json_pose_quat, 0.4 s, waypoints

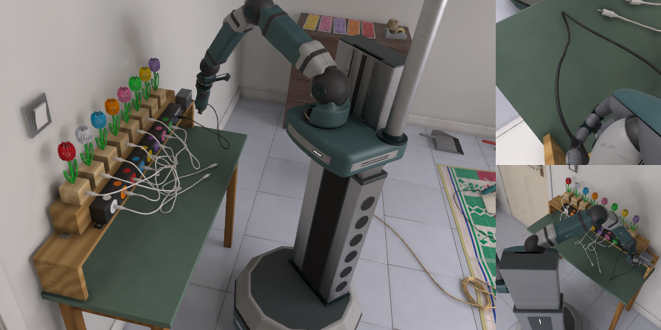R 188 -624 163, -23 -77 -59, 45 46 -77, 3, tips 18 33 107, 19 57 108, 7 45 63. Base. Camera 877 855 1040, -44 -68 -59, -86 50 7
{"arm": {"position": [0.188, -0.624, 0.163], "rotation": [0.005, 0.262, 0.853, -0.451], "gripper": 0.003, "thumb": [0.018, 0.033, 0.107], "index": [0.019, 0.057, 0.108], "middle": [0.007, 0.045, 0.063]}, "base": [0.000, 0.000, 0.000]}

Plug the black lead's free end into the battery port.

{"arm": {"position": [0.191, -0.628, 0.163], "rotation": [0.007, 0.258, 0.854, -0.451], "gripper": 0.000, "thumb": [0.018, 0.035, 0.106], "index": [0.020, 0.052, 0.106], "middle": [0.006, 0.045, 0.064]}}
